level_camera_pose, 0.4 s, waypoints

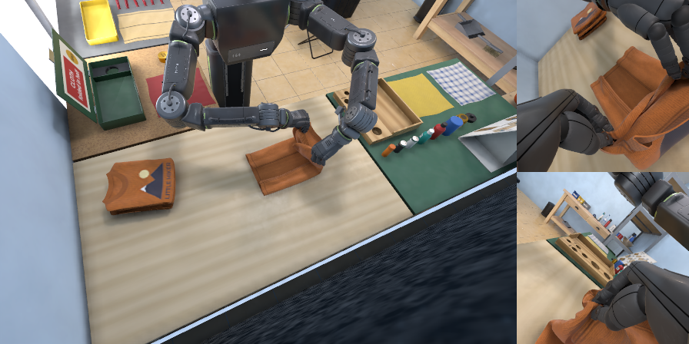R 216 699 584, 35 93 15, 85 -38 38, 0, tips 12 32 104, 18 44 106, 2 41 107, -10 38 102, -23 40 92. L 271 700 451, 16 98 7, 90 -18 41, 0, tips 11 -36 104, 18 -46 105, 4 -47 106, -11 -40 102, -23 -42 92. Base. Camera 819, 7 88 48, 100 -8 0
R554675396535593515585462538000t500500500i500500500m500500500r500500500l500500500 L568675363516598507590482541000t500500500i500500500m500500500r500500500l500500500 B500500500

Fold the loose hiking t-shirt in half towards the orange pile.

Rt505532482i498480490m503487492l500501500 Lt507469482i498519491m500511495r500500499l501500500 B500496500
